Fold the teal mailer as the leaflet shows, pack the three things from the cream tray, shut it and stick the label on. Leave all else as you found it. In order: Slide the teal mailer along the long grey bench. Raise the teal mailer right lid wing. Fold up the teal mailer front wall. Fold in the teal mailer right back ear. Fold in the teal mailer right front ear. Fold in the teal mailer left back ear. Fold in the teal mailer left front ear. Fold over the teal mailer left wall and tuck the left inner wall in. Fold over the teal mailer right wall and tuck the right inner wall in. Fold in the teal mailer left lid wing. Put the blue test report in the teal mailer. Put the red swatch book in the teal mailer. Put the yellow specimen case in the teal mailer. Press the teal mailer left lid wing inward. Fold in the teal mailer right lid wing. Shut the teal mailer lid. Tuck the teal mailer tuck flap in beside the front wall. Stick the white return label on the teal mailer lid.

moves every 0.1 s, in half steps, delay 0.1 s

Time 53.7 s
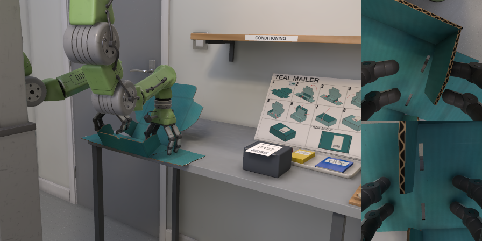C513 R483603568500600502420499560073t518455646i518544647m482544646r482455646e454546497 L433596591500600500404500527048t518532631i518468631m482468631r482532631e375550544

L477440528496516495500
Rr500511502 L453486534493530493500
L441512537492538490500
L440516539492538487500
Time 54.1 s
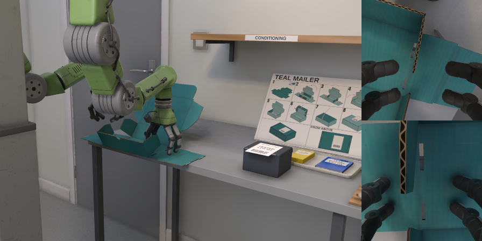C513 R483603568500600502420499560073t518455646i518544647m482544646r482455646e454546497 L426586596505600497409505540048t518532631i518468631m482468631r482532631e374547545

Ri500506501 L435522536490532486500
Ri500506501r500511501 L429532534490524486500
L418546529488514482500
L411556524485506480500
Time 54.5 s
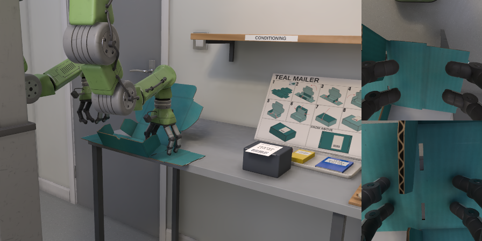C513 R483603568501600502420499560073t518455646i518544647m482544646r482455647e454546496 L412591602515598489420518558048t518532631i518468631m482468631r482532631e370548543

Rr500511501 L430562518487500484500
L459564514491500489500
L484564509494500494500
L499558504498500496500
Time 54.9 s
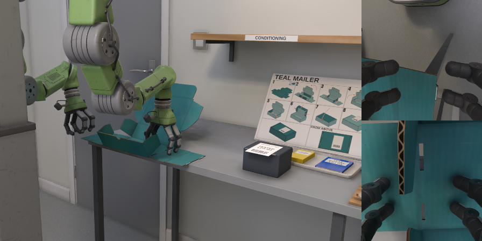C513 R483603568501600502420499560073t518455646i518544646m482544646r482455647e454546496 L399603604526594480424533556048t518532631i518468631m482468631r482532631e367549542

L517538492
L531516482
L539504478
L536496479
